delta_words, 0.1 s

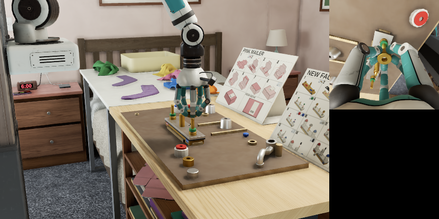R 84 331 1201, 0 100 0, -94 0 34, 27, tips 0 -20 147, 19 -6 147, 13 18 146, -13 19 147, -20 -6 146. Base. Camera 457, -1 26 97, 100 2 0

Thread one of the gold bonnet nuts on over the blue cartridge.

R right 2 down 1 close 15t500511494i484503492m490488492r511487492l513504493 B500500500
